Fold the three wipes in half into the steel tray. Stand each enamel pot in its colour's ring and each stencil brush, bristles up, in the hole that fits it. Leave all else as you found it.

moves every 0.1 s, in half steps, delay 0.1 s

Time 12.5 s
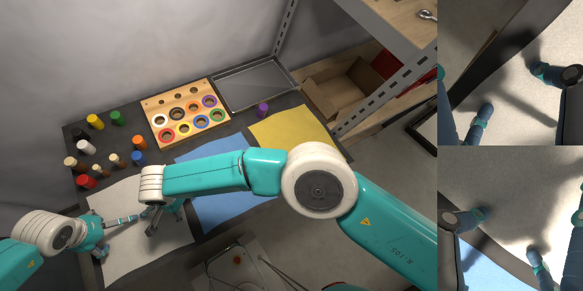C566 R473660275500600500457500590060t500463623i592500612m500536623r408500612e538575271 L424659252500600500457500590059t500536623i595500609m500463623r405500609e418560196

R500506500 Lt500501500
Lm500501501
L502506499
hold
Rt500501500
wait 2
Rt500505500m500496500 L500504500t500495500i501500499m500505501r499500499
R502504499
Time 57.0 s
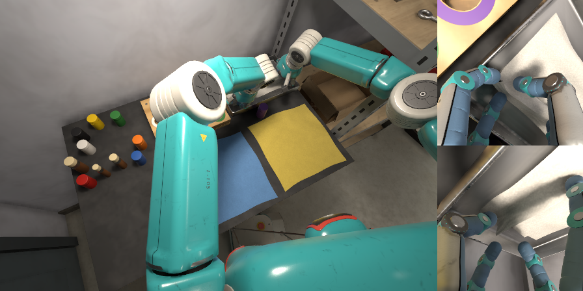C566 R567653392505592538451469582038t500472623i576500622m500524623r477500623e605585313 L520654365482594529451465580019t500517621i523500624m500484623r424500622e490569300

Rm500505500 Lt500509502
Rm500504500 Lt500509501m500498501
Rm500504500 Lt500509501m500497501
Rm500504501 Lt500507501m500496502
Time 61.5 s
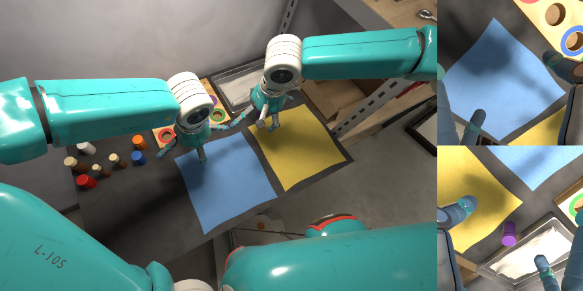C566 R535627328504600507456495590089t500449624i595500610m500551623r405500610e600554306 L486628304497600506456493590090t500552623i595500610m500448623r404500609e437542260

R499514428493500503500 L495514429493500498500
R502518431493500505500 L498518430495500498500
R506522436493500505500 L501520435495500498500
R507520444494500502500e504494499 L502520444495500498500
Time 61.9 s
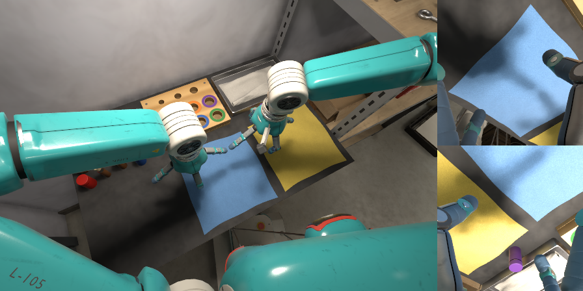C566 R535632313501600502457498590089t500449624i595500610m500551623r405500610e602553307 L486632289499600502457498590090t500552623i595500610m500448623r404500609e432544254

R505514457496500501500 L504516458
R503510469496500501500 L504510471497502499500
R503504484 L503504484
hold
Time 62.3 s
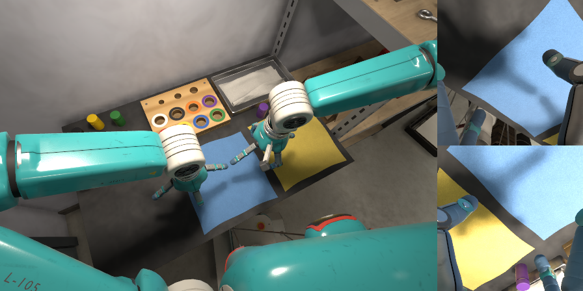C566 R536635306500600500457500590090t500449624i595500610m500551623r405500610e602552307 L486635282500600500457500590090t500552623i595500610m500448623r404500609e431546253

hold
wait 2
R501506497 L500504500
R499514498 L500514500
R500526500 L500524500e507504519
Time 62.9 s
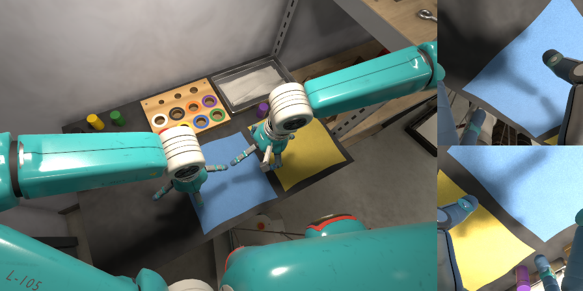C566 R536636306500600500457500590090t500449624i595500610m500551623r405500610e602553307 L486636283500600500457500590090t500552623i595500610m500448623r404500609e431546254

R500534500 L500532500e507508525
R499540498 L502540499e507516530
R499546498 L502548499e506522534
R499550498 L500548500499500498500e507524531
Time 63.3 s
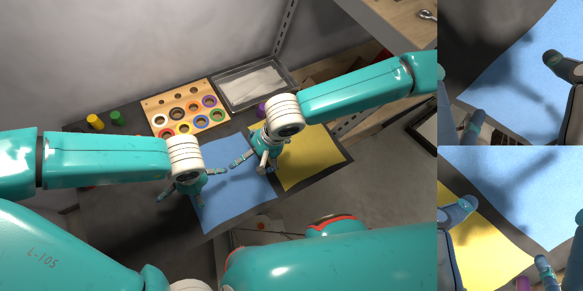C566 R536646306501600500457501590090t500449624i595500610m500551623r405500610e600558308 L486646283500600500457500590090t500552623i595500610m500448623r404500609e433549260

R498546501501502502500 L500546500
R499544498 L500542500500498500500
R499536498500500500500 L500536500
R499526498 L502528499500500500500
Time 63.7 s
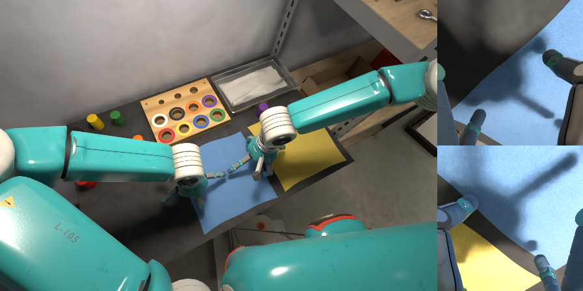C566 R536657306500600500457501590090t500449624i595500610m500551623r405500610e598565309 L486656283500600499457501590090t500552623i595500610m500448623r404500609e434555266

R499516498 L502518499
R501508497 L500506500
hold
hold
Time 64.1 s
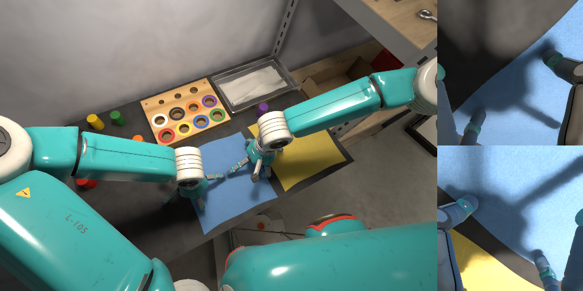C566 R536658306500600500457500590090t500449624i595500610m500551623r405500610e597567309 L486658283500600499457501590090t500552623i595500610m500448623r404500609e434557268

hold
R500500500 L501500497
R500504500 L501502497
R500506500 L499504498
R499506498 L500506500
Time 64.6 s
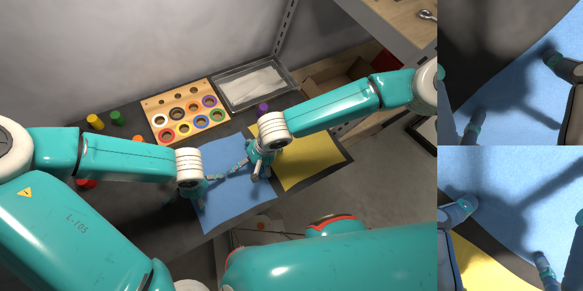C566 R536660307500600500457500590090t500448624i595500610m500551623r405500610e597567309 L486659283500600499457501590090t500552623i595500610m500448623r404500609e434557268

R501506497 L502506499
R501508497 L500506500
L500506500
hold
Rt500499500
L500504500m500500501
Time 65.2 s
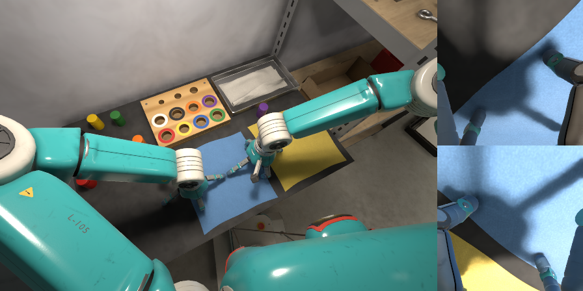C566 R536660306500600500457500590090t500448623i595500610m500552623r405500610e597568309 L486659283500600499457501590090t500552623i595500610m500448623r404500609e434558268

Rm500499501 Lt500499500
hold
Lt500499501
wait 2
L501504497500500500500
hold
R499506498497500499500 L500506500503500501500t500499500
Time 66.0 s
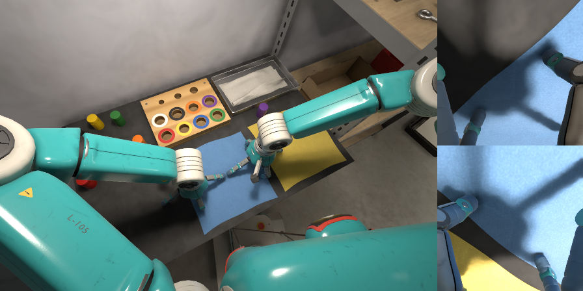C566 R536660306500600500457500590090t500448623i595500610m500552623r405500610e597568309 L486659283500600500457500590090t500552624i595500610m500449623r404500609e434558268

hold
hold
L500504500
hold
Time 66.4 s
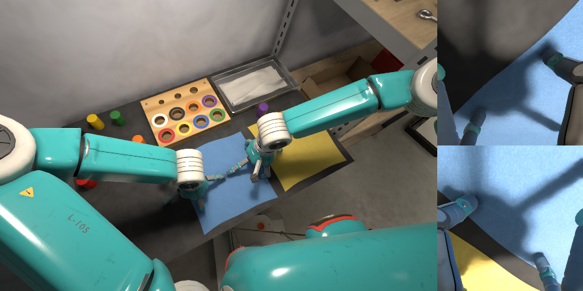C566 R536660307500600500457500590090t500448623i595500610m500551623r405500610e597568309 L486659283500600500457500590089t500552623i595500610m500449623r404500609e435558268

hold
R501508497t500505500m500495500 Lt500495500m500506501
hold
R501506497 L500506500
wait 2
R499508498t500500501m500498501r499500499 L498504501t500501500m500501501
Rt500505500i500500499m500490500 Lt500496500i500500499m500509500r501500501
Rt500511500i498500502m500483500r502500501 Lt500490499i498500502m500517499r503500503
